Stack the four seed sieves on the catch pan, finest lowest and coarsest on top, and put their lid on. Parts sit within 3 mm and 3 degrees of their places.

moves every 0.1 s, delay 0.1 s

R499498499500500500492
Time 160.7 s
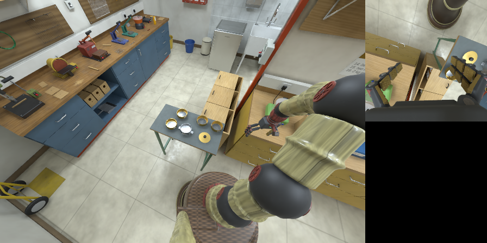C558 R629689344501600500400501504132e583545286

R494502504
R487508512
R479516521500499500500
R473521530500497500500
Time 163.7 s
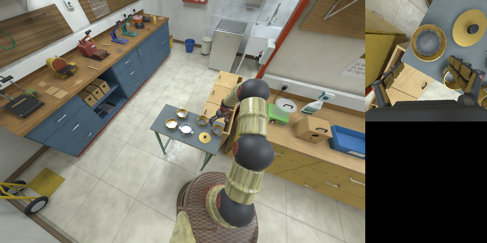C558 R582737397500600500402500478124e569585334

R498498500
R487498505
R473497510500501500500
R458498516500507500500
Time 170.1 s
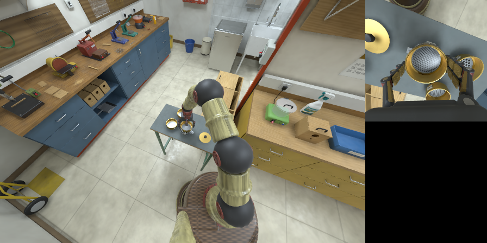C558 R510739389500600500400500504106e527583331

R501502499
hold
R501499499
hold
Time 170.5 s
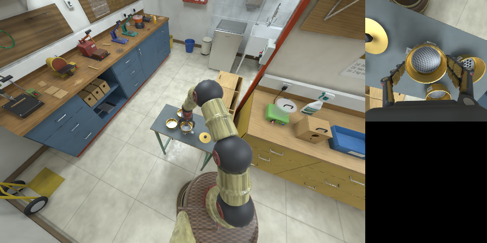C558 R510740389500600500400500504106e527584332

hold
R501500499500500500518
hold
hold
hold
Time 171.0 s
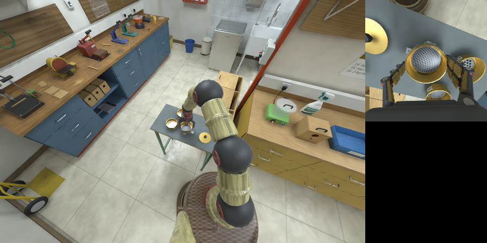C558 R510740389500600500400500504106e527584332

hold
hold
R501497498
hold
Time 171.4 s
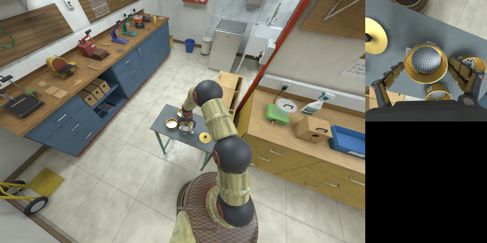C558 R510741389500600500400500504124e527584332

R501494499
R502484499
R505473499
R515469498
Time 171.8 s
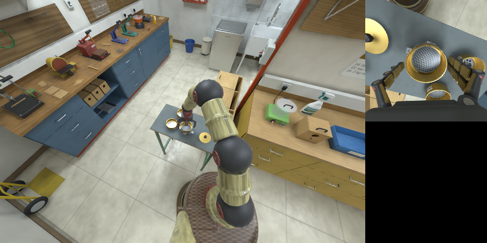C558 R511737389500600500400500504124e528580329

R527473497
R541483497
R550491497
R555499496
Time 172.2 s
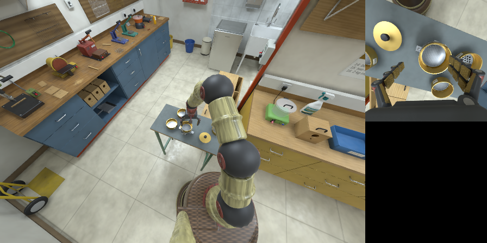C558 R523728389500600500400500504124e537574327

R555501497
R555504495
R555505495
R555506495
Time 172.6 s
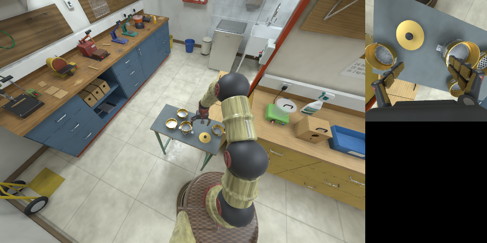C558 R545730387499600500400499504124e549574328

R555507496
R554508496
R553510496
R550511496
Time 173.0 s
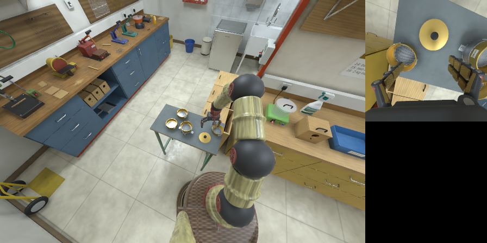C558 R564733386499600500400499504124e559576328

R544512497
R529512497
R515511497
R505506499
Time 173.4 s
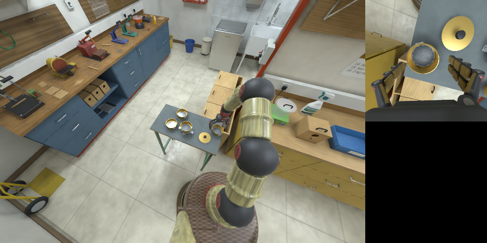C558 R581738385499600500400499504124e569581330

R501502499
hold
R500499499
hold
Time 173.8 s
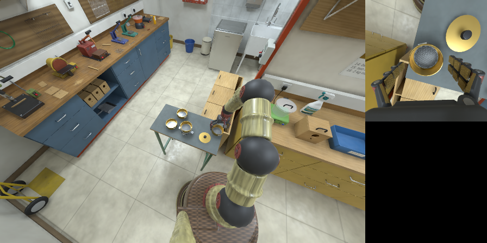C558 R583740385500600500400500504124e570582330

hold
R500506499
R500514499
R500519499
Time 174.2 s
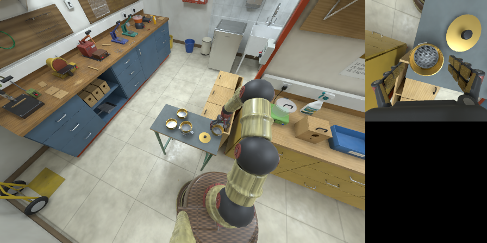C558 R583742385500600500400500504124e571585332

R500517499500500500472
R500512499
R500507499
R500502499
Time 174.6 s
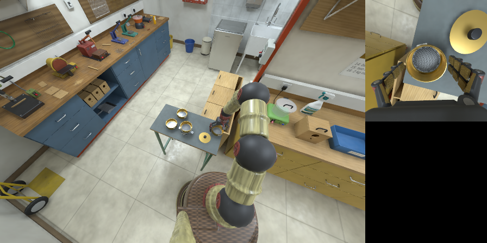C558 R583749385500600499400500504124e571589334

hold
hold
hold
hold
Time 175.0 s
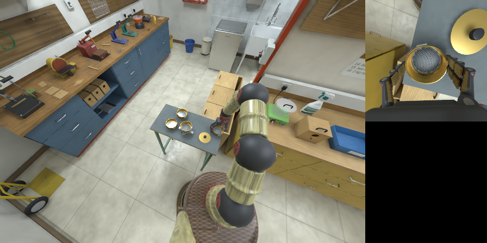C558 R583750385500600500400500504106e571590334

hold
R500496499
R499492499
R496481500
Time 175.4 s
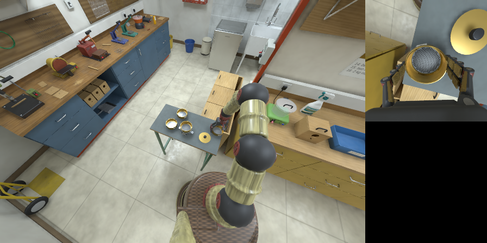C558 R583749385500600500400500504106e571589333

R490470500
R476461500
R463460500
R452465502
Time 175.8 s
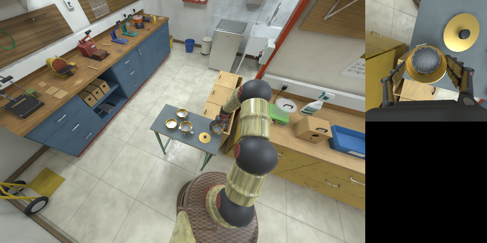C558 R578740385500600500400500504105e567581330

R447473503
R444479502
R444483502
R443486502
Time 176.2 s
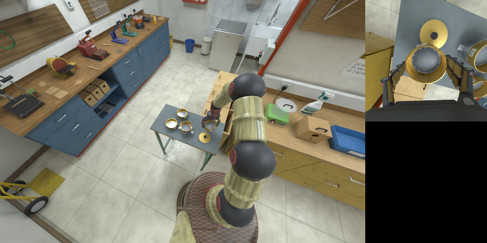C558 R558728387501600500400501504105e555573326

R443489502
R442491502
R442494502
R444498502
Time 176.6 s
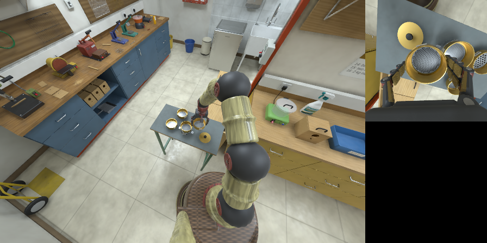C558 R532724388501600500400501504105e538571325

R448501502
R460506501
R473508500
R488506499
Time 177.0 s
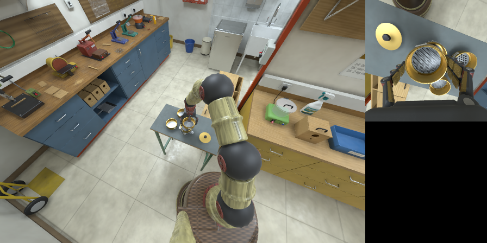C558 R513725389501600500400501504105e529574326

hold
hold
hold
hold
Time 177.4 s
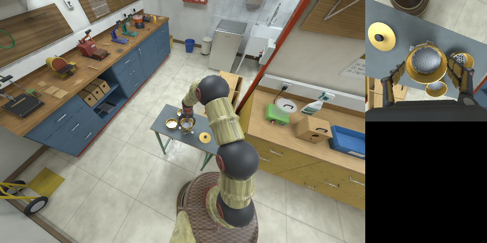C558 R510727389500600500400500504105e528575326

hold
R500499499
R501500497
R501501496
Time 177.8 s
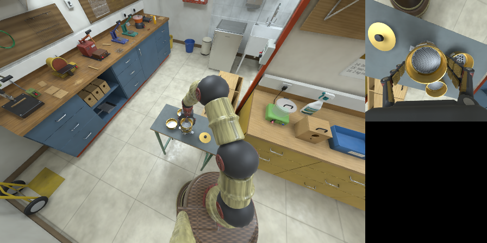C558 R510727389500600500400500504105e528575326

R501502496
R501503498
R501504499
R501503499
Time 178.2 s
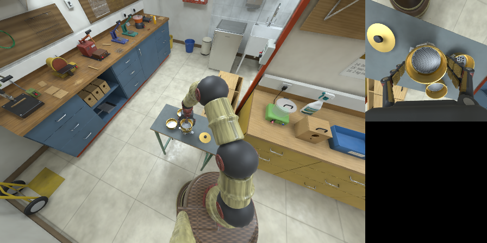C558 R510729388500600500400500504105e528576327

R501502499
R501501498
hold
hold
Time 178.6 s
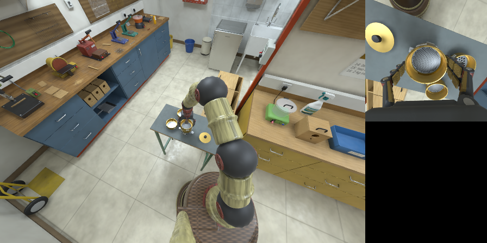C558 R510731388500600500400500504105e528577327

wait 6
R502498499
R502499499
Re497502506
hold
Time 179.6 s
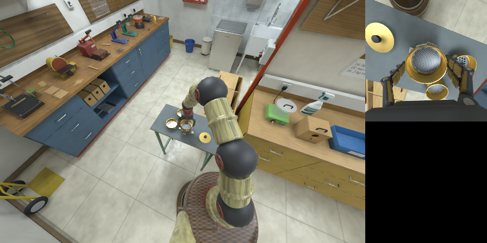C558 R511731388500600500400500504105e528577327

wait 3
R501498499
R501499499
hold
hold
R501498500
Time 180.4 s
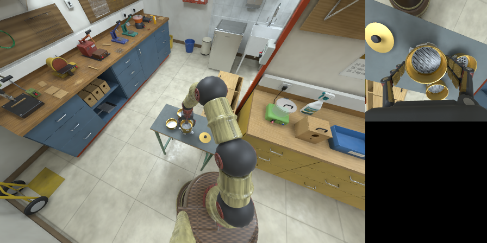C558 R511731388500600500400500504105e528577328

R501498501
hold
hold
R501498499
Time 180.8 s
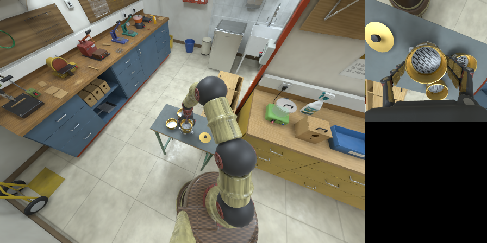C558 R511731389500600500400500504105e528578328

hold
R501499499500500500518
hold
hold
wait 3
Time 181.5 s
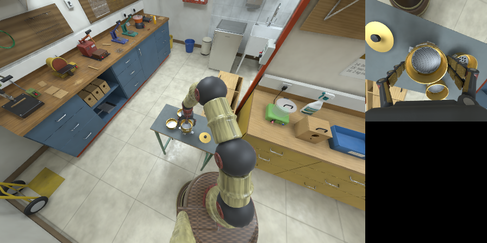C558 R511731389500600500400500504118e528578328

hold
hold
R501496499
R501486500
R500476502
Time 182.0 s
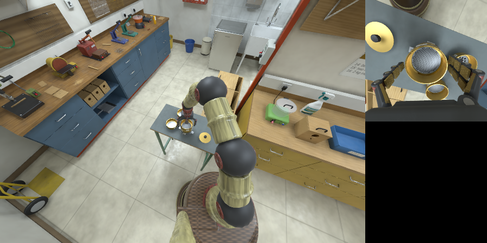C558 R511731389500600500400500504124e528577327

R498471511
R496476521
R493487536
R492499546
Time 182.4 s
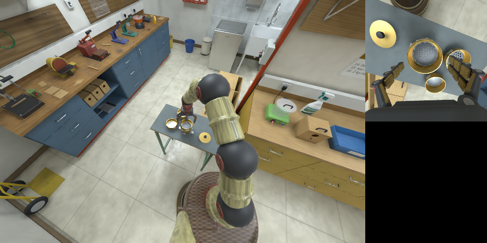C558 R509721395500600500400500504124e528575328

R491508550
R491512549501500500500
R491515547
R491518545
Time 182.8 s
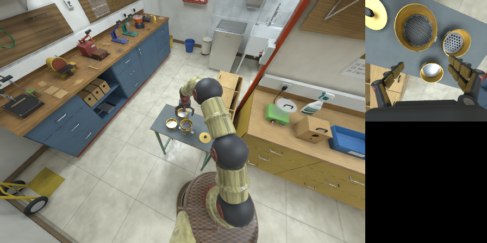C558 R505725415500600499400500504124e526590337

R492524540
R494528533
R497526520
R499519509
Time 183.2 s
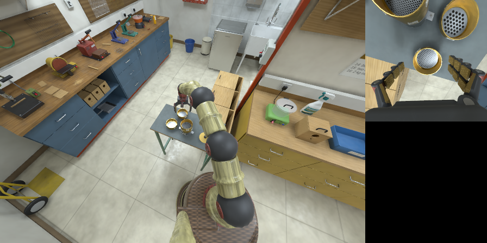C558 R502734429501600499400501504124e525606344

R500510501
R500503499
R501500499
hold
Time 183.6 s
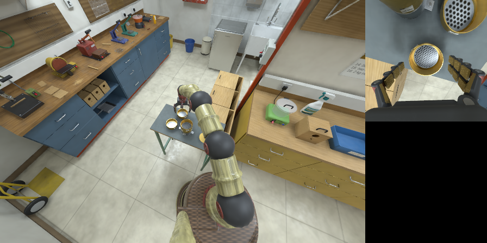C558 R502740432500600500400500504124e524612346

R501499499
hold
R501499498
R502505498
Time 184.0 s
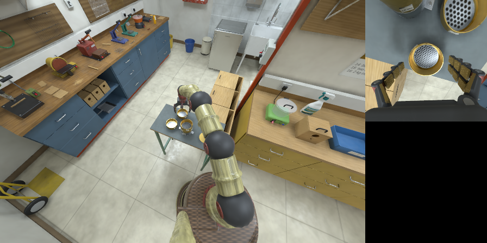C558 R502740432500600500400500504124e524613346

R502513498
R502518499
R501518499500500500472
R501512499
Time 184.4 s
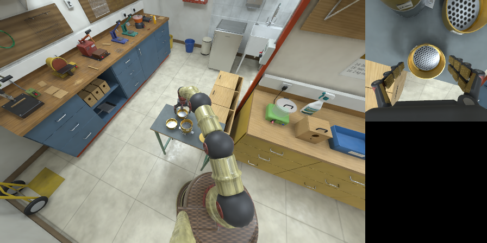C558 R502745432500600500400500504123e524617347

R501507498
hold
hold
hold
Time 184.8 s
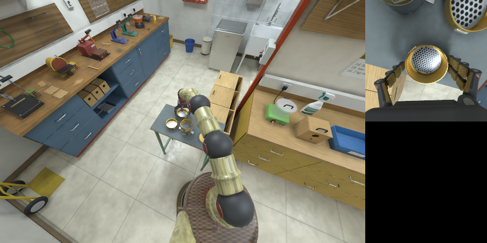C558 R502750432500600500400500504111e524620348

hold
hold
hold
R501496499
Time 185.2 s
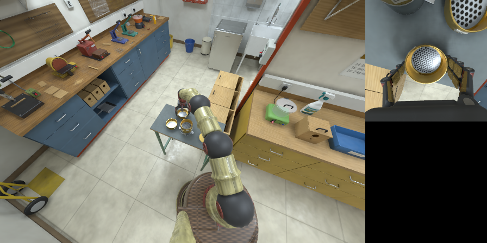C558 R502749432500600500400500504106e524620348

R501492499
R501479498
R501465497
R502451493
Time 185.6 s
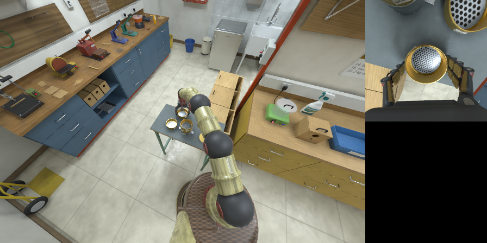C558 R502745432500600500400500504105e525614346

R503444488
R504441482
R505444475
R508453464
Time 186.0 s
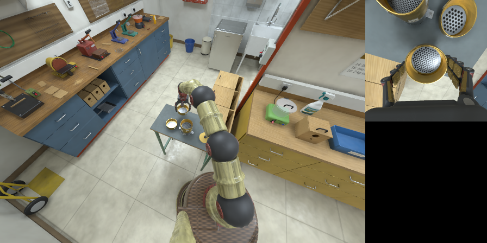C558 R503724427500600501400500504105e526593339

R510463455
R512477447
R512489443
R512502443
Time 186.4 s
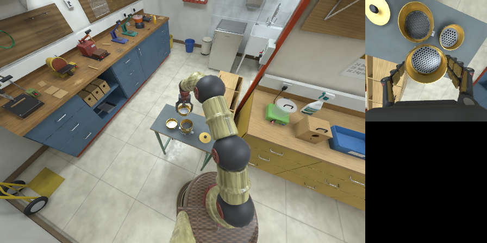C558 R507711409500600501400500504105e528574327

R511510448
R509514459
R506514473
R504507487
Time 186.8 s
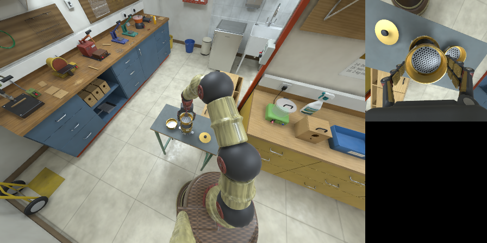C558 R510715392500600501400500504105e529569323

hold
R501497499
hold
hold
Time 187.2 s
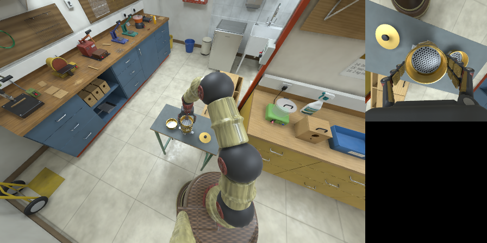C558 R511718389500600500400500504105e529569322

R501500499
R501503499
R501504499
R501504499
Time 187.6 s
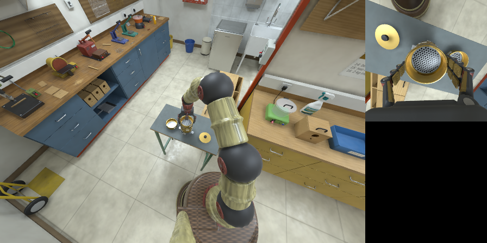C558 R511719389500600500400500504105e529570323

R501504499
R501504499
R501503499
R501502499
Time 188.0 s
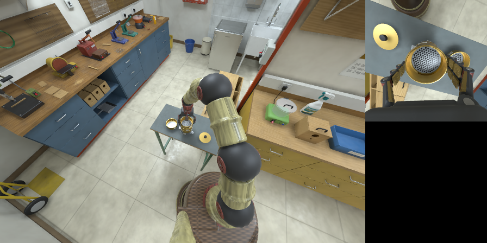C558 R511722389500600500400500504105e529572324

R501501499
hold
hold
hold
R501499498500500500519
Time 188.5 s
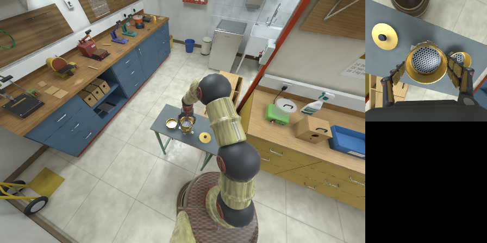C558 R510722389500600500400500504105e529572324

hold
hold
hold
hold
hold
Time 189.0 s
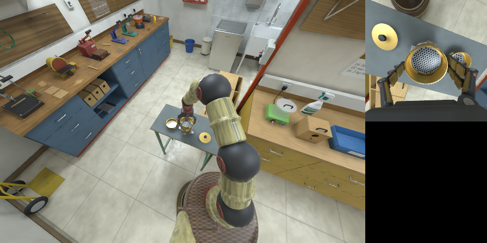C558 R511723389500600500400500504116e529572324

hold
R501491499
R500479500
R495470502500498500500
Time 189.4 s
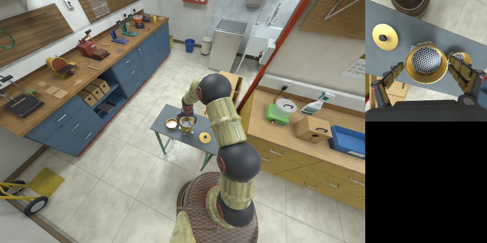C558 R510720389500600500400500504124e529570322

R488470503500494500500
R476476508500491500500
R462483514500491500500
R453490517500491500500
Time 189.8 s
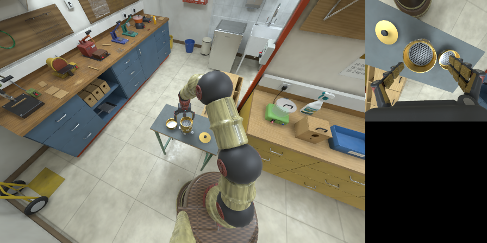C558 R503710392500600500400500495124e527567321

R450496518500491500500
R454505516500491501500
R461516513500491501500
R472529509500493501500
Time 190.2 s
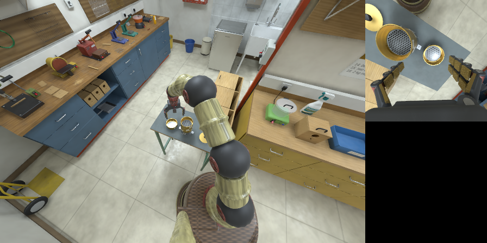C558 R484711399501600500401501483124e518573323

R483541506
R492549503501499501500
R497550500
R500542498
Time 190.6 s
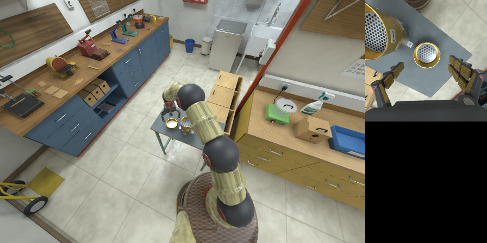C558 R477731402501600499403501478124e510591331

R502530498
R502516498
R502507498
R501501499
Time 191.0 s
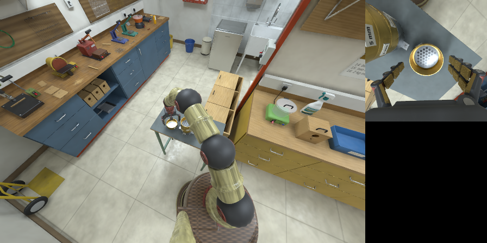C558 R477740401500600500402500478124e509596333

hold
hold
R501500499
R501506499
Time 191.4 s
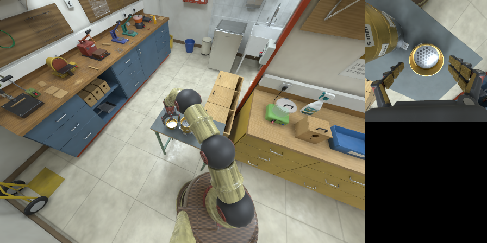C558 R476740402500600500402500478125e509597333

R500513499
R500518499
R500517499500500500472
R501512499
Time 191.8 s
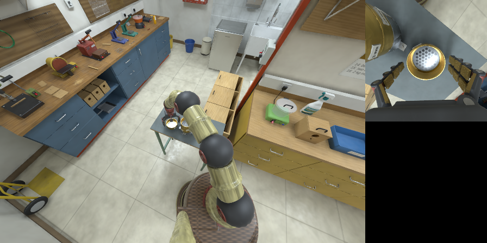C558 R476746402500600500402500478124e508601335

R501506499
R501501499
hold
hold
